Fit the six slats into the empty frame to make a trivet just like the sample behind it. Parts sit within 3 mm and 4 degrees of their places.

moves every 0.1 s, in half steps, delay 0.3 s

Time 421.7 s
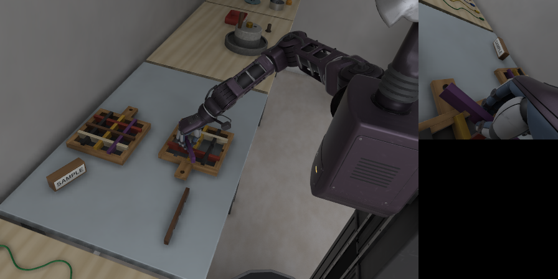C542 R502685447497600501402497482006t513528604i520547605m507548605r492533550l483531548e577612483

R487510532502546501500e484514492
R493520519502530501500
R497516507
R499506502
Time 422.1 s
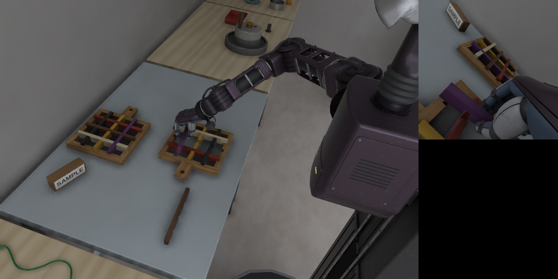C542 R498685457497600502404496527006t513528604i520547605m507548605r492533550l483531548e576617482

R501500498500500500500
hold
hold
hold
R501506498504500497500
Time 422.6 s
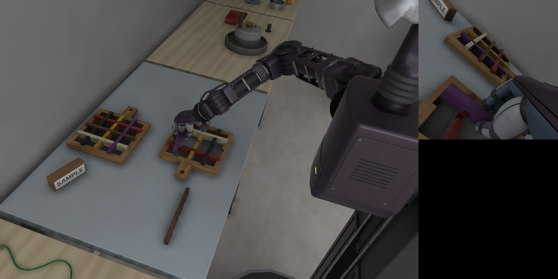C542 R497688459497600503407496536006t513528604i520547605m507548605r492533550l483531548e574619481

R504512497504500495500
R502516496503500495500
R502518496
R502514496
R502508496
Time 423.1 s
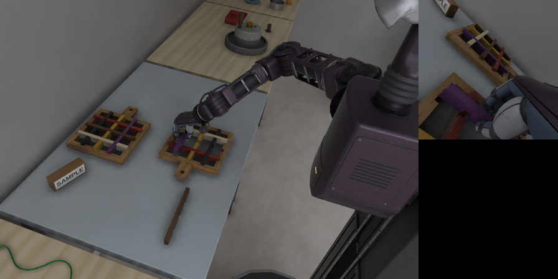C542 R497690459499600505407497536006t513528604i520547605m507548605r492533550l483531548e574620480

R498502499
R498502499
R500500500
R503500499
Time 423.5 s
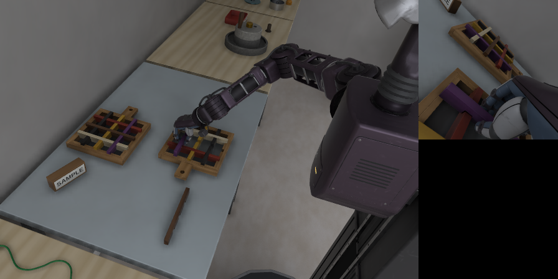C542 R497693459500600505407498536006t513528604i520547605m507548605r492533550l483531548e573621480

R504502497
hold
R500502496
R500504496
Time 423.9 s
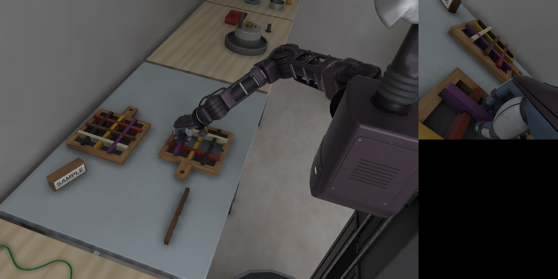C542 R497693459500600505407498536006t513528604i520547605m507548605r492533550l483531548e573621480

R499510497
R501514498
R501510498
R501504498
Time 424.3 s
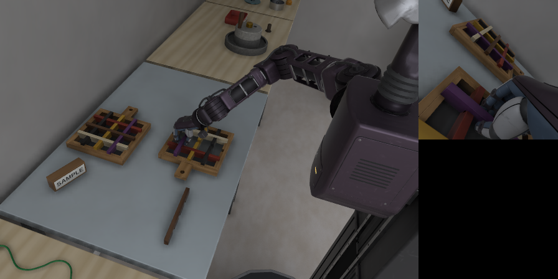C542 R497694459500600505407498536006t513528604i520547605m507548605r492533550l483531548e573622479

hold
hold
Rt501510497i499495498m499495498l500499501
R500504500t500501500i500500501m500499500l500500501
R500502500t500498500i500502500m500502500l500501500
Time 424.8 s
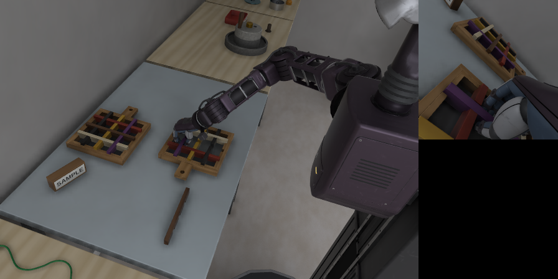C542 R497696459499600505407498536007t513528604i520547605m506548605r492533550l483531548e572623479

R501500498t500496500i500504500m500505500l500501499
R501494498t500492499i500512499m500511499r500500502l500501500
R501484498i500510500r500500503l500500501
R501462494t500497500i499506500m499505500r500500503
R500446482499500502500r500501503l500500501
R500450445495498502500r500500503l500501501
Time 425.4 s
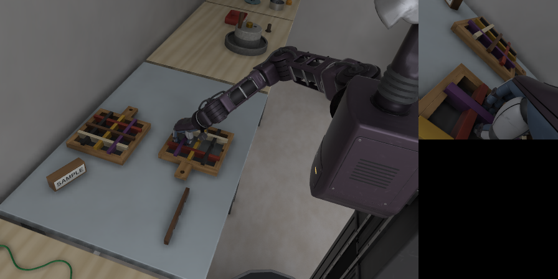C542 R497696459500600505407498536016t512523605i521552605m506553605r492534550l482532548e572623479

R501466410492496503500t500501500r500500502e477498493
R501484387490494502500e464512483
R501494383488494503500r500500501e459524474
R501500381488496503500e456530468
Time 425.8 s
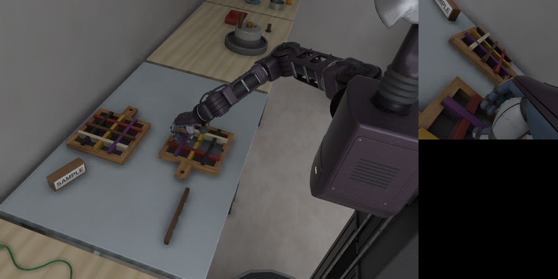C542 R497688456499600504407497536025t512520604i520558605m506558605r492534553l482532549e573620480

R501500381488496503500e452534462
R502500379488494503500e450534456
R502500379488494503500
R501500381488494501500
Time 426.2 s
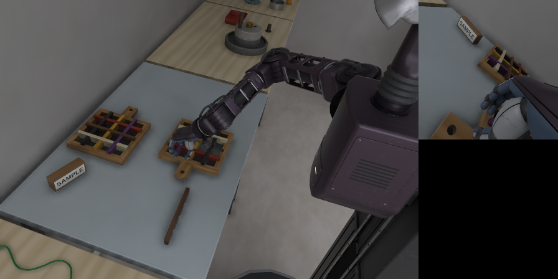C542 R497685430496600495405498532025t512520604i520558605m506558605r492534555l482533550e564624475

R501500383488496501500
R502502390488496503500e457532437
R502506403490496502500
R501516428493496501500
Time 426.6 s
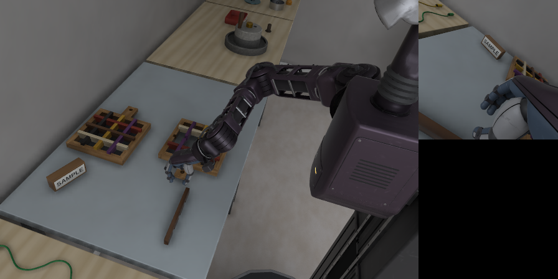C542 R497685405495599486404499529025t512520604i520558605m506558605r492534556l482533550e553632464

R501524452
R501516479497498501500
R502506492
hold
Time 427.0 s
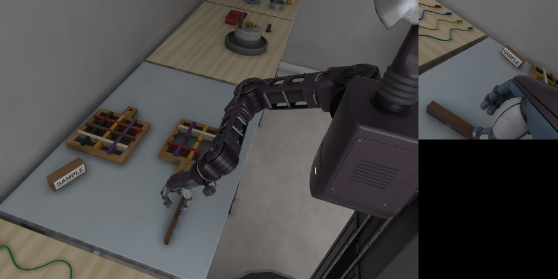C542 R497686386495598480404500526025t512520604i520558605m506558605r492534556l482533550e546638452

hold
hold
hold
R500500500
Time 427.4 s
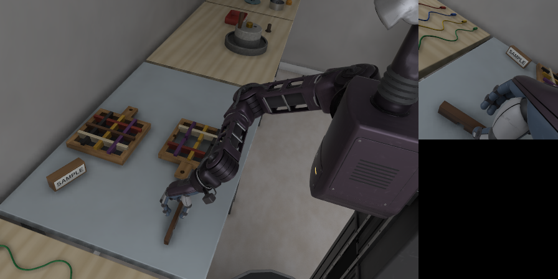C542 R497689382495597478403500525025t512520604i520558605m506558605r492534556l482533550e546640450

hold
hold
R499498497
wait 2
R501518498
R501534498
R502538496
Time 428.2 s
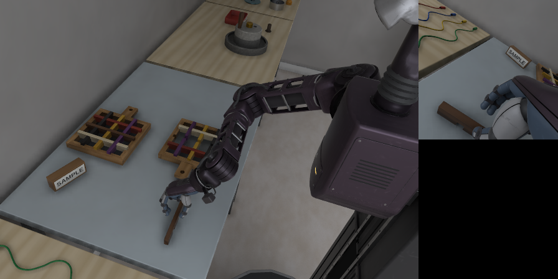C542 R497689382495597478403500525025t512520604i520558605m506558605r492534556l482533550e546640450

R502534496e505510494
R501526498
R501518498
hold
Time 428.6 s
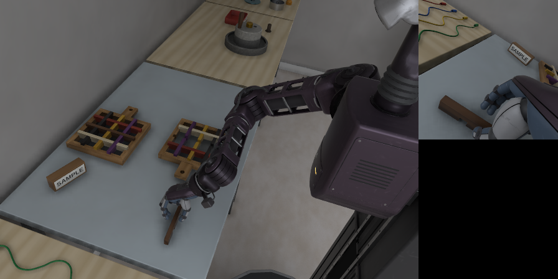C542 R497694382495597478403501525025t512520604i520558605m506558605r492534556l482533550e547643449

R501502498
hold
hold
Rt500505500i500495500m500495500
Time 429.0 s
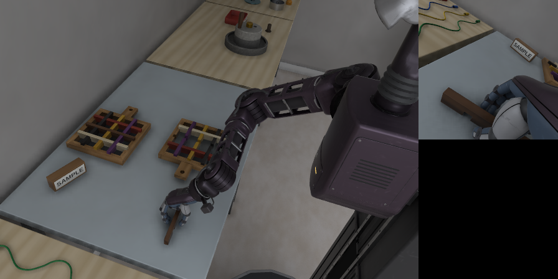C542 R497698382495597478403500525025t512520604i520558605m505558605r492534556l482533550e548644448

hold
Ri500494500m500495500
Rt500504500i500494500m500495500
Rt500504500i500494500m500495500
Rt500504500i500494500m500495500
Rt500501500i500497500m500494500
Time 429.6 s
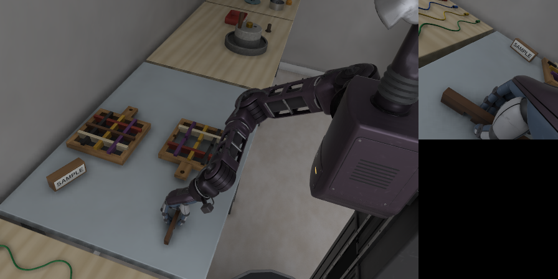C542 R497698382495597478403500525016t513525604i520553606m505553605r492534556l482533550e548644448

Rt500502499i500498499m500499499
Rt501509497i499495498m499497498r500500499
Rt502517494i499493497m499495496r500500497l500500498
Rt502520493i498491496m499492496l501500498
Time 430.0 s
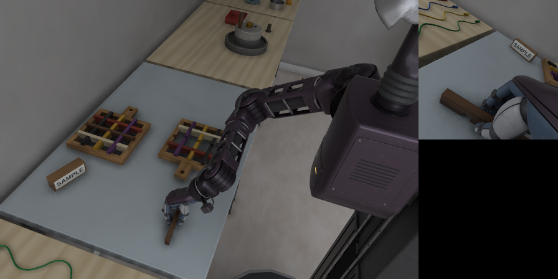C542 R497698382495597478403500525009t512526605i520548606m506548606r492534556l482533550e548644448

hold
Rt502518494r500500498l501500498
Rt502517494r500500498
Rr500500498l500500498
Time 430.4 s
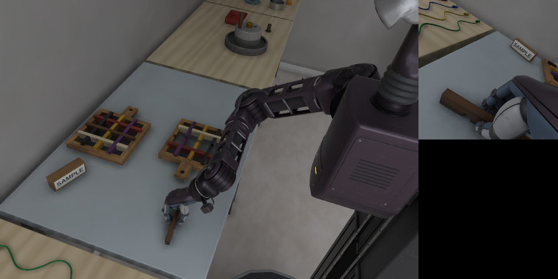C542 R497698382495597478403500525007t512528604i520547605m505548605r492534553l482533548e548644448

Rr500500498l500500498
hold
Rr500500498l501499502
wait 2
Rl501499502
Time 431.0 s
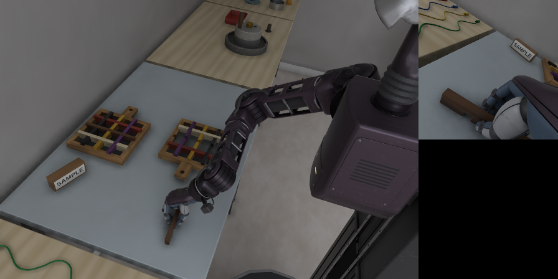C542 R497698382495597478403500525007t512528604i520548605m505548605r492533550l483533545e548644448

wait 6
R501486498
R501470498
R501452498
R501446498
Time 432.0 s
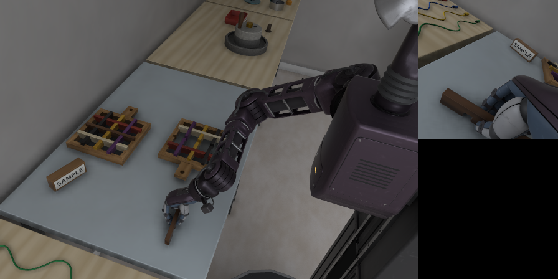C542 R497698382495597478403500525007t512528604i520548605m505548605r492533549l483531548e548644448

R501462498e486480507
R499484497e492488503
R499496497
hold
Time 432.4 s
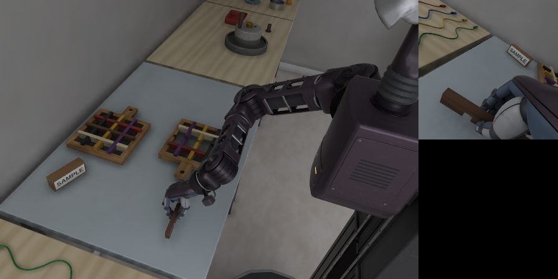C542 R497690383495597478403500525007t512528604i520548605m505548605r492533549l483531548e547641450

hold
hold
R508488524500484500500
R515480556502468501500
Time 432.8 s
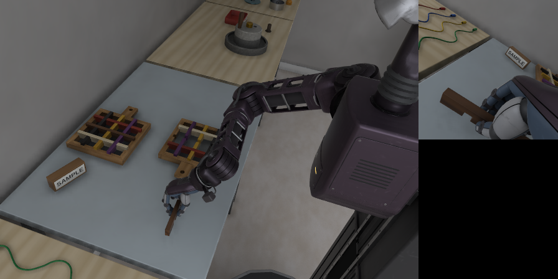C542 R497688382495597478403500525007t512528604i520548605m505548605r492533549l483531548e546639450

R522484593502450501500e558432605
R528494613500436500500e574414610
R532498624498428499500e580398602
R532500619498430499500e559392572
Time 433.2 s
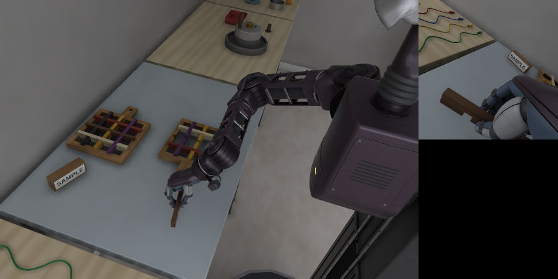C542 R499685390498598478401500510007t512528604i520548605m505548605r492533549l483531548e549636457

R522496593498448499500
R512496563500464500500
R510498545500472500500
R511500543500476500500e495456502
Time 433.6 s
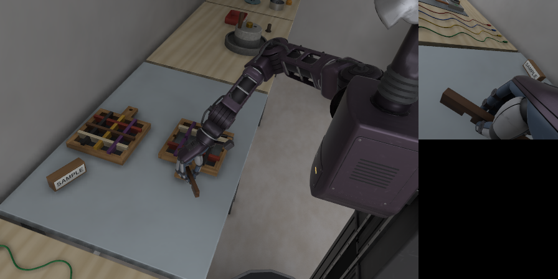C542 R506685412508597479406500467007t512528604i520548605m505548605r492533549l483531548e563616477

R508500544502478501500e516492508
R512500550503472499500e543530516
R519500571501458498500e560556518
R529498593498444499500
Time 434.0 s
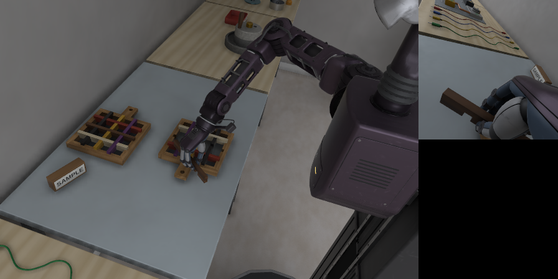C542 R508685425512597481416499446007t512528604i520548605m505548605r492533549l483531548e563603479

R530498605497438501500
R526500603499438502500
R521508581500450500500
R516518554500464500500
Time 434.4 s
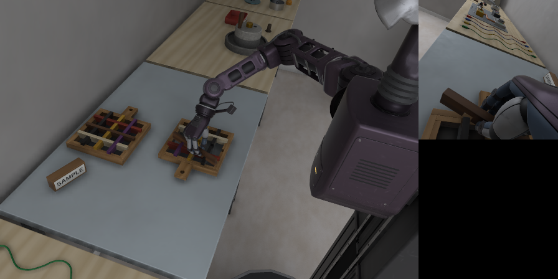C542 R512685440517597485433500426007t512528604i520548605m505548605r492533549l483531548e573611482

R509518527501480498500
hold
hold
hold
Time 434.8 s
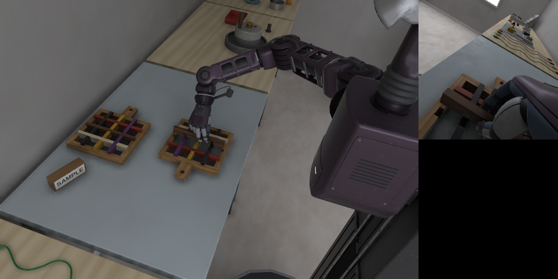C542 R517687458521597490465498406007t512528604i520548605m505548605r492533549l483531548e572615481

hold
R499506497503500504500
R499512497504500506500
R501516498
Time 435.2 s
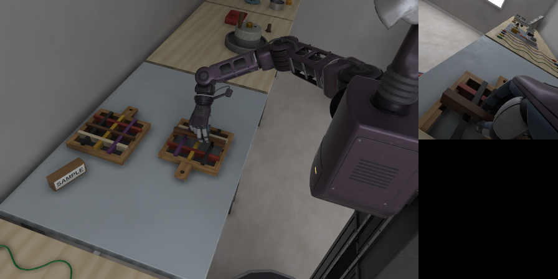C542 R517688459522597491466499406007t512528604i520548605m505548605r492533549l483531548e570616480

R501516498
R502512496
R502506496
R500502496
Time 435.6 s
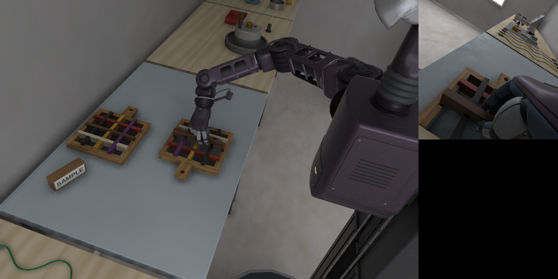C542 R517691459519598492466499406007t512528604i520548605m505548605r492533549l483531548e571616480

R498502495
R499502497
R499502502
R502502501
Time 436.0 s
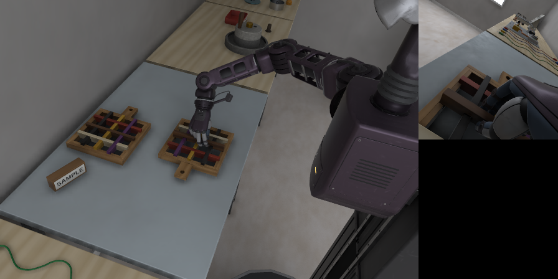C542 R517692458519598492466499406007t512528604i520548605m505548605r492533549l483531548e570618480

hold
R503502499
R502504496
R502510496
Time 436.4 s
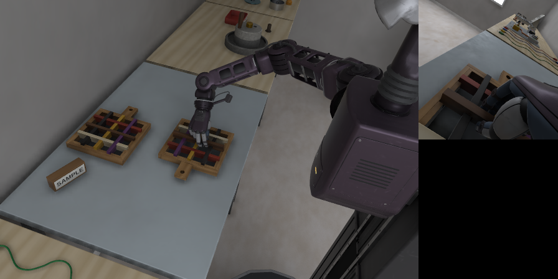C542 R517693459519598492466499406007t512528604i520548605m505548605r492533549l483531548e570618480

R501516498
hold
R499504497
hold
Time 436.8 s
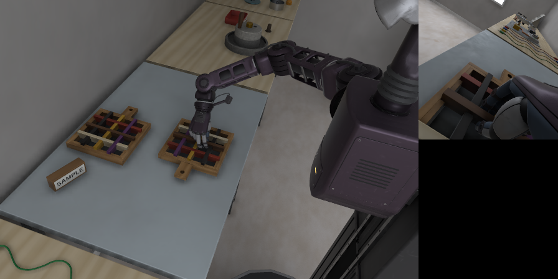C542 R517695459519598492466499406007t512528604i520548605m505548605r492533549l483531548e570619479

hold
Rt501513496i499493498m500494498l500499501
Rt500504499i500498499m500498499
Rt500499500i500501500m500501500l500501500
R501500498t500497500i500503500m500503500l500501499
R501494498t500495500i500505500m500505500e499490502
R501486498t500492500i500510500m500509500r500500502l500501501
R499476497t500495500i500507500m500507500r499501504l500501501
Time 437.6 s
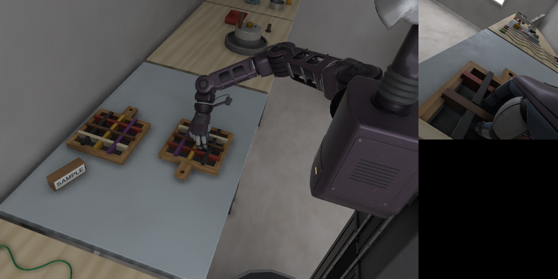C542 R517696459519598492466499406008t512527604i520548605m505549605r492533549l483530549e569620479

R501470498t500498500
R501460498r500499503
R501456498r500499503l500501501
R501470498r500500502
